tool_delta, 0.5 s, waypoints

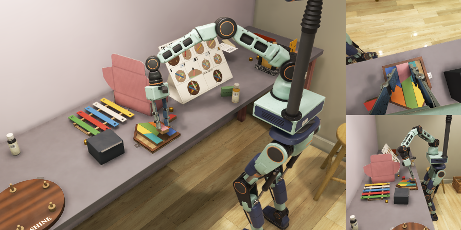R -71 1026 1345, 12 92 -36, -71 -17 -68, 39. Base. Camera 1124, -1 59 81, 100 2 0

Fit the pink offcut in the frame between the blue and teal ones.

R496498509500500500461 B500500500
